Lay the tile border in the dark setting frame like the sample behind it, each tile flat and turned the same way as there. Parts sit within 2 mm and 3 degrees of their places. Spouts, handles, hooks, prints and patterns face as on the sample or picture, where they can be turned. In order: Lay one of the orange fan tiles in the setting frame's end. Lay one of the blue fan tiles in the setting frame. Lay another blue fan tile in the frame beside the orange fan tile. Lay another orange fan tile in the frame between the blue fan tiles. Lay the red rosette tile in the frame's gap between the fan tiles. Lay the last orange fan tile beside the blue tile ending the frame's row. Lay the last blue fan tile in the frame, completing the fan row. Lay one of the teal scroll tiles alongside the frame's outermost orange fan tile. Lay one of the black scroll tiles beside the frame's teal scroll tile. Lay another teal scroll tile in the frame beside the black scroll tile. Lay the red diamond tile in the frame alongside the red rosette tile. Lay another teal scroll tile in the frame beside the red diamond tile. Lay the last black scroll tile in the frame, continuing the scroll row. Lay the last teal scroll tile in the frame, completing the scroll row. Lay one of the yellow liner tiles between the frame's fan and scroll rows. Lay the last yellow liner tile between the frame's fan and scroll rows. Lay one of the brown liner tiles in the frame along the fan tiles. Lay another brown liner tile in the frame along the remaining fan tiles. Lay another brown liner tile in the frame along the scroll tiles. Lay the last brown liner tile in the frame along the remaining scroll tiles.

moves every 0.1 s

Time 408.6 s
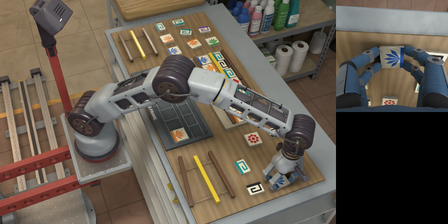C550 R594785417499600500410499457045t518469646i518531646m482530646r482469646e508703450

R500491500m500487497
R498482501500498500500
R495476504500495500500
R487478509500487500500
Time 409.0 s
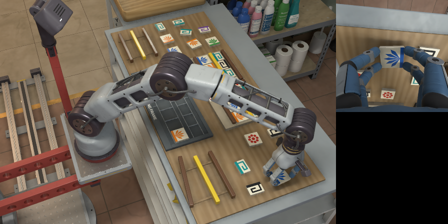C550 R593778418499600500412499453045t518470647i518531646m482530646r482469646e507701450

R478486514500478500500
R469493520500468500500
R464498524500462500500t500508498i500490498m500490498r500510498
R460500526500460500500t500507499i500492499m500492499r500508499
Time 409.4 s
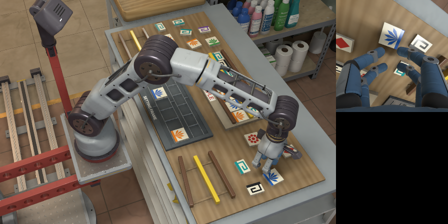C550 R580775427499600500442500419019t518481644i518516643m482516643r482484644e496691456

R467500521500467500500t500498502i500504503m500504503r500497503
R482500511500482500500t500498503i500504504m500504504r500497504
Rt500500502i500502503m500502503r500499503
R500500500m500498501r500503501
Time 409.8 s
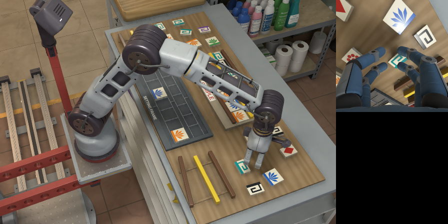C550 R573776431500600500462500407020t518481647i518518646m482518647r482483647e488685459

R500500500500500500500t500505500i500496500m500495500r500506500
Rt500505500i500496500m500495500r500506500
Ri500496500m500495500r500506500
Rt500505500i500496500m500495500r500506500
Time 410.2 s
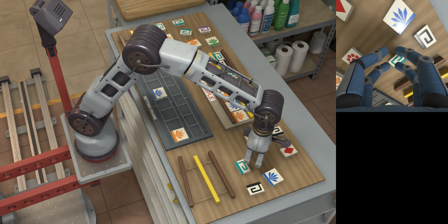C550 R573776431500600500462500407011t518486646i518513646m482513647r482489647e488685460

Rt500505500i500496500m500495500r500506500
Rt500505500i500496500m500495500r500506500
Rt500502500i500498500m500498500r500502500
R501500500500501500500t500495500i500504500m500505500r500492499
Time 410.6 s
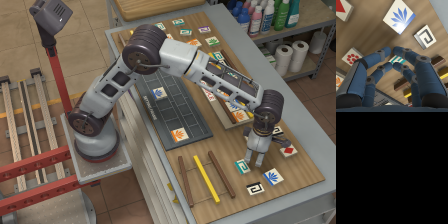C550 R573776431500600500462500407002t518491646i518510646m482509647r482494647e488685460

R502500499500503500500t500491500i500508500m500509500r500488499
R506500496500508500500t500488500i500511500m500512500r500485500
R512499491500515500500t500488500i500512500m500513500r500486500
R519499487500522500500t500488500i500513500m500513500r500487500
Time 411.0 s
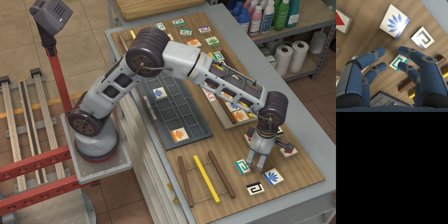C550 R577775428500600500449499414027t518478647i518521646m482521647r482478647e490686458

R523500484500528500500t500489500i500513500m500513500r500488500
R524502484500530500500t500489500i500513500m500512500r500488500
R524505484500530500500t500490500i500511500m500511500r500489500
R520509486500525500500
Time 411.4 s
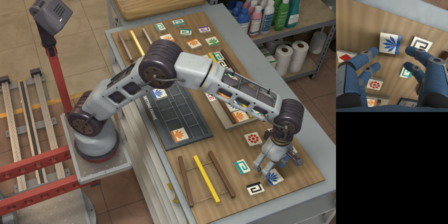C550 R586776422499600500418499442055t518464647i518535646m482535647r482465647e499693454

R515512489500518500500
R508510494500510500500
R504507498500505500500
hold
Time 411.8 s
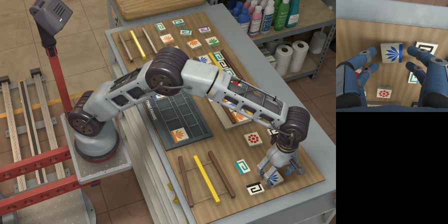C550 R589780420499600500411499454059t518462647i518538646m482538647r482463646e504698452

hold
hold
R500505500
R499509500500499499500
R499512500
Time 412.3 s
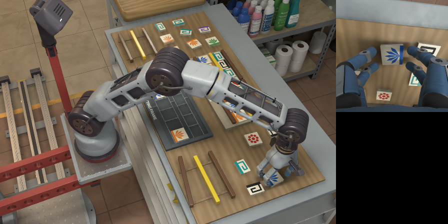C550 R589783420499600500412500453059t518462647i518538646m482538647r482463646e504698452

R500510500t500502500i500498500m500498500r500502500
R501508500t500505500i500495500m500495500r500505500
R500505501
Rt500505500i500495500m500495500r500505500
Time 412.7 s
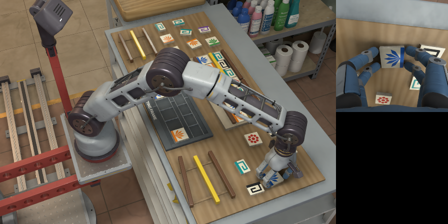C550 R589785420500600500412500453051t518467647i518534646m482534647r482466646e504698452

Rt500505500i500495500m500495500r500505500
Rt500505500i500495500m500495500r500505500
Rt500501500i500499500m500499500r500501500
Rt500504499i500494499m500494499r500505499
Rt500507498i500489497m500488497r500511497
Rt500510497i500485496m500485496r500514496
R500496500i500486497r500514497
R500491500t500509498r500513497
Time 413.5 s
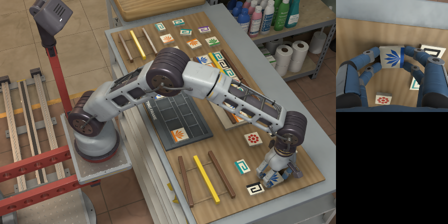C550 R589785420500600500412500453045t518470646i518531646m482531646r482470646e504698452

R498482501500498500500
R495476503500495500500
R488477508500487500500
R480486513500478501500
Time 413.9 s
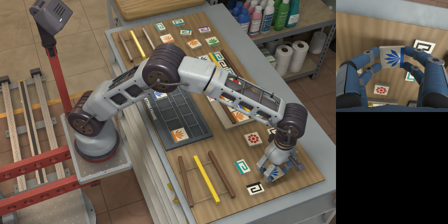C550 R587777421500600500416500446045t518470646i518531646m482531646r482469646e501695453

R471494519500469501500
R465498522500464500500
R462499524500461500500
R462500525500460500500
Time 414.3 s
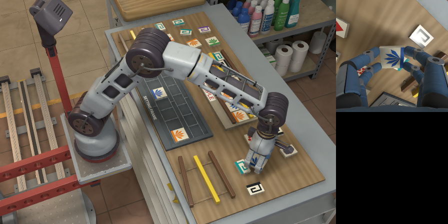C550 R574776430500600500451500413045t518470646i518531646m482531646r482469646e489685459

R462500525500459501500
R462499524500459501500
R462500524500459501500
R462500525501460500500
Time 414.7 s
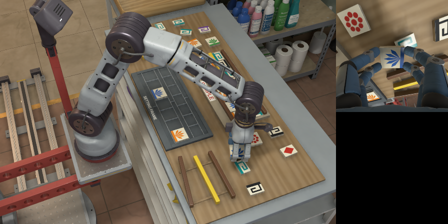C550 R558776440499600499506499400045t518470646i518531646m482531646r482469646e475677465

R463500525501460500500
R463499524500459501500
R463499524500459501500
R462499524500460501500
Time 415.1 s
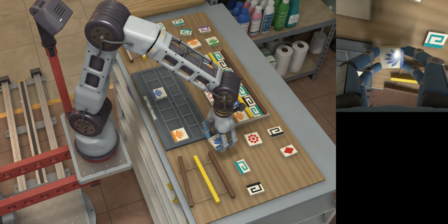C550 R543776450499600499559500420045t518470646i518531646m482531646r482469646e461672471

R462500524501460500500
R462500525501459501500
R462500525500459501500
R463500525500460501500
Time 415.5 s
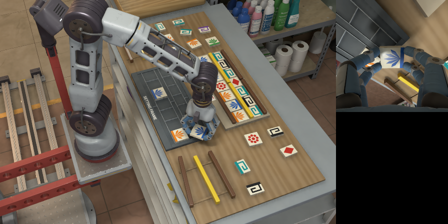C550 R528776460499600499594501465045t518470646i518531646m482531646r482469646e446669475

R463500524501460500500
R464500523501461501500
R467502521500465501500
R473505518500471501500
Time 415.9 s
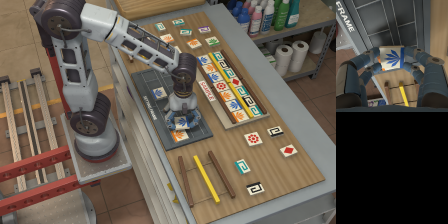C550 R513776470499600499598501518045t518470646i518531646m482531646r482469646e431669477

R482507512501480500500
R491507506501489500500
R496506502
R499504501
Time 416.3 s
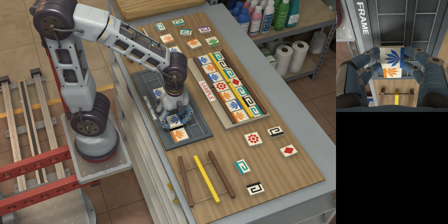C550 R508779473499600500593501537045t518470646i518531646m482531646r482469646e427669477

hold
hold
hold
R500503500
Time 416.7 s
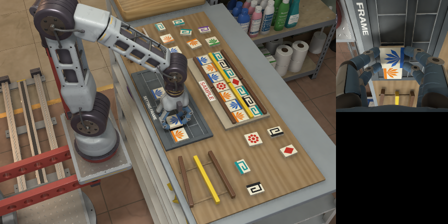C550 R508779473499600500593501536045t518470646i518531646m482531646r482469646e427669477

R501506500
R501509500
R500508500
R500507500
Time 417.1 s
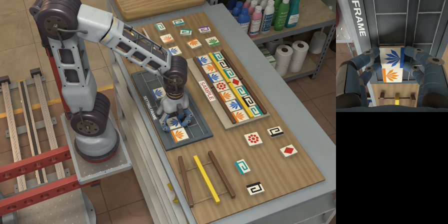C550 R508783473499600500593501536045t518470646i518531646m482531646r482469646e429669477

R500504500t500507498i500490498m500490498r500510498
Rt500502500i500497500m500497500r500503500
Rt500499500i500501500m500501500r500499500
hold
Rt500499500i500501500m500501500r500499500
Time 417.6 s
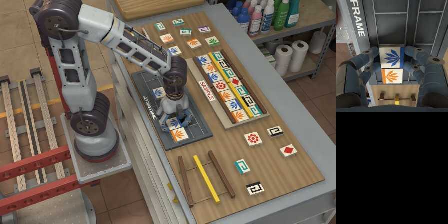C550 R508783473499600500593501536048t518468646i518533646m482532647r482468646e430669477

Rt500499500i500501500
Rt500498500i500502500m500502500r500498500
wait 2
Rt500499500
R500501500m500501500r500499500
Rt500499500
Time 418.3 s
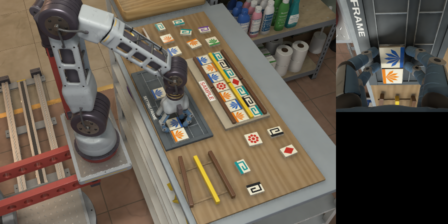C550 R508783473499600500593501536052t518466646i518534646m482534647r482466646e430669477

hold
hold
R500497501
R500492501
R501485503500501500500
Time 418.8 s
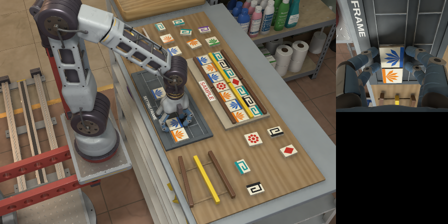C550 R508782474499600500593501536053t518465646i518534646m482535647r482465646e429669477

R502480509500503501500t500498500i500502500m500502500r500498500
R505482523500508500500t500497500i500504500m500503500r500497500
R507489537500514500500r500497500
R510495552500519500500
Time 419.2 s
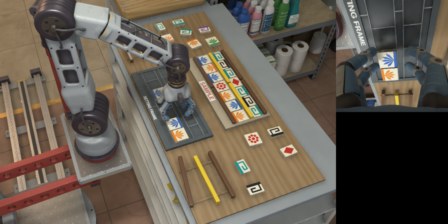C550 R510776482499600500597501526058t518463646i518537646m482537647r482463646e428669477

R512498563501522500500i500501500
R513500568501524500500
R514500569501525500500
R514500570500525500500
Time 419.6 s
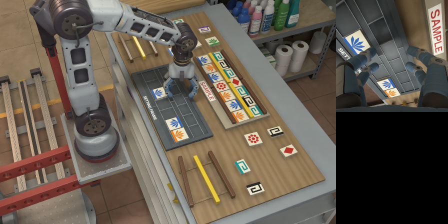C550 R516775508499600499600501494059t518462646i518538646m482537647r482463646e438669478

R514500570501525500500
R514501570501525500500
R514500569501526500500
R514500570501526500500
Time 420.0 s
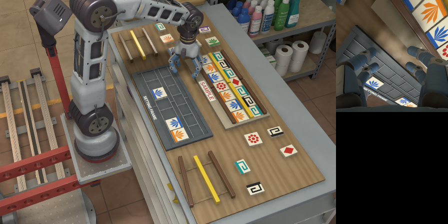C550 R521775536499600499591501459059t518462646i518538646m482537647r482463646e452671489

R514500570501525500500
R514501570500525500500
R514502569500525499500
R513504566501524499500
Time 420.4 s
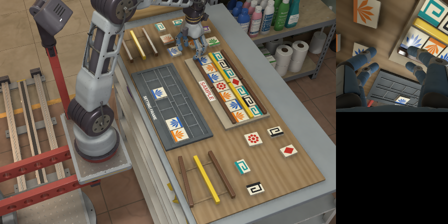C550 R527775564499600498572500430059t518462646i518538646m482537647r482463646e465677505

R511507560501522500500
R509510546501517500500
R506512531501511500500
R504509516501506499500
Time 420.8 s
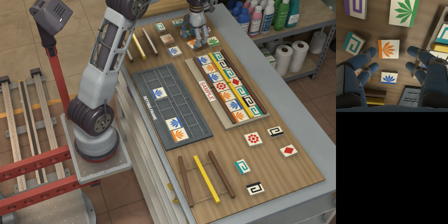C550 R531779584499600499552500415059t518462646i518538646m482537647r482462646e472685519

hold
R500501501
hold
hold
R500500499
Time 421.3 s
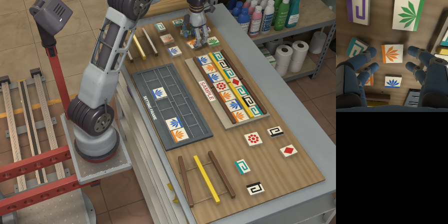C550 R532780586500600499551500414059t518462646i518538646m482537647r482462646e473685520

hold
hold
R500505499
R500510499
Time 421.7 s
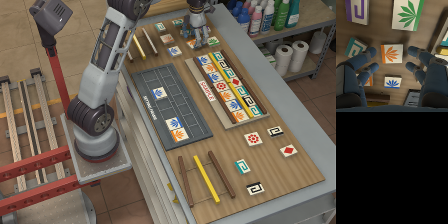C550 R532781585500600499551500414059t518462646i518538646m482537647r482462646e473685520

R500512499
R500511500t500502500i500498500m500498500r500502500
R500508500t500505500i500495500m500495500r500505500
R500506500
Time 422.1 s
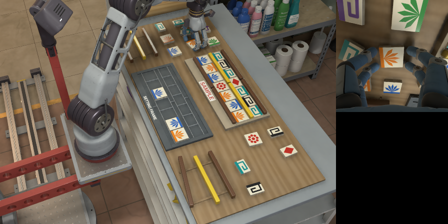C550 R532785585500600499551500414054t518465647i518536646m482535647r482465646e474686521

Rt500505500i500495500m500495500r500505500
Rt500505500i500495500m500495500r500505500
Rt500505500i500495500m500495500r500505500
Rt500501500i500499500m500499500r500501500
Rt500503499i500494499m500494499r500505499
Rt500507498i500489498m500488497r500510498
Rt500510498i500485497m500485497r500514497
R500496500m500486497
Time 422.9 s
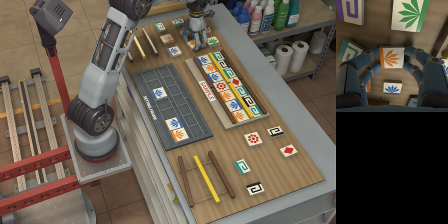C550 R532786585500600499551500414045t518469646i518531646m482531646r482469646e474686521

R500491500i500487497
R499482497500499500500t500509498
R498476492500497500500
R495477478500492500500
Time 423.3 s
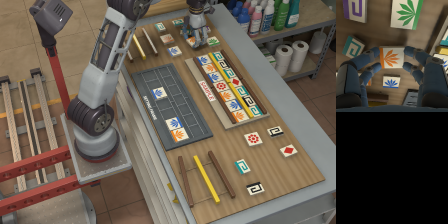C550 R531779584500600499552500415045t518469647i518531646m482530647r482469646e472684518

R491485464500486500500
R486493450500479500500
R484497441500475500500
R483499436499474500500
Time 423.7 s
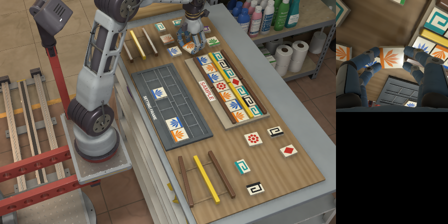C550 R526775565500600500573500431045t518469647i518531646m482530647r482469646e464677505

R483500434499474500500
R482500434499473500500
R482499434500473501500
R483499435500473501500
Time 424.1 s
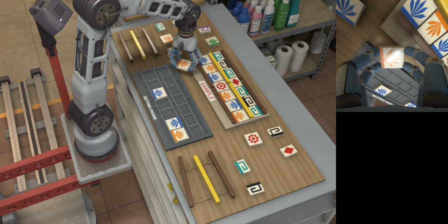C550 R519775539500600500593500463045t518469647i518531646m482530647r482469646e451671489

R483500435499473500500
R482500435499473500500
R482499435499473500500
R483499435499473500500
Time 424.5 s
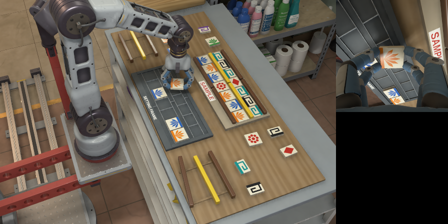C550 R511776512499600500600501500045t518470647i518531646m482530647r482469646e436669477

R484500436499474500500
R486503444499477500500
R489505455499482500500
R493507471499488500500
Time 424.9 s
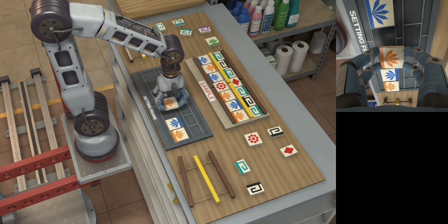C550 R504777490500600501595500531045t518469647i518531646m482530647r482469646e423670475

R497508484499494500500
R499506494
R500504498499499500500
hold
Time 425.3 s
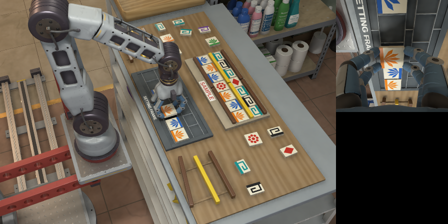C550 R503779486499600500593501537045t518469647i518531646m482530647r482469646e423670475

hold
hold
R501503501
R501506501
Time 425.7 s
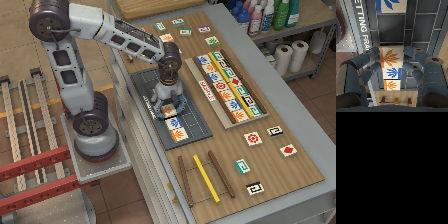C550 R504780486500600500593501537045t518470647i518531646m482530647r482469646e423670475

R500509500
R500508500
R500506500
R500504500t500507498i500490498m500490498r500510498
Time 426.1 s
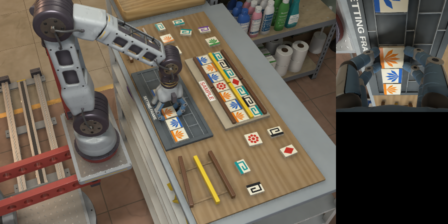C550 R504783486499600500593501537045t518469647i518531646m482530647r482469646e425669476

Rt500502499i500497499m500497499r500503499
R500501500t500499500i500501500m500501500r500499500
hold
Rt500499500i500501500m500501500r500499500
Rt500499500i500501500r500499500
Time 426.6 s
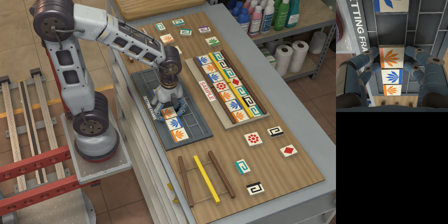C550 R504784486499600500593501537048t518468647i518532647m482532647r482467646e426669476

Rt500497500i500503500m500503500r500497500
hold
Ri500502500r500499500
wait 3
R500497500
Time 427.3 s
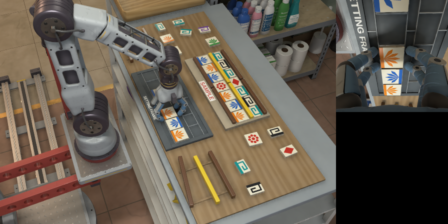C550 R504783486499600500593501537054t518465647i518535647m482535647r482465646e426669476

R500493500
R503485499
R508480497t500498500i500502500m500502500r500498500
R520483493500501500500t500497500i500503500m500503500r500497500
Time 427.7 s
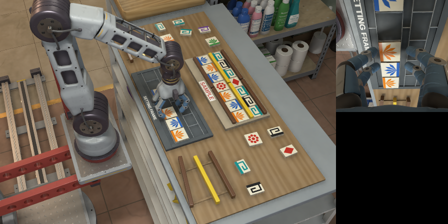C550 R506777485500600500593500537055t518464647i518535646m482535647r482465646e424669476

R533490488
R547496483500502501500
R556498480500502500500
R560500478500502500500r500499500
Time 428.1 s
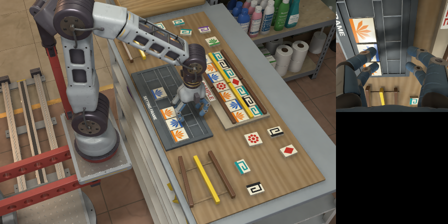C550 R525775478499600500594501535059t518462647i518537646m482537647r482463646e440669477

R560500477500502499500
R561501477500502499500
R561501478499502499500
R562501478499502499500
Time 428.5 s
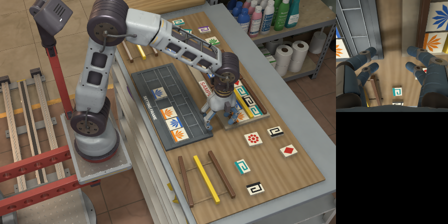C550 R550775469499600500595501532059t518462647i518538646m482537647r482462646e463672475

R561501478499502500500
R558504479500502500500
R553507481500502499500
R541510485500502499500
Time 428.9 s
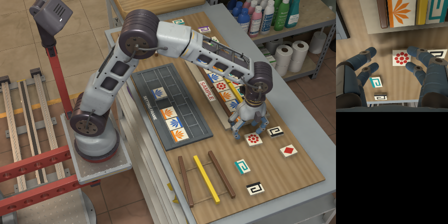C550 R573777460499600500596501529059t518462647i518538646m482537647r482462646e484681471

R528511490
R514508495
R505505498
hold
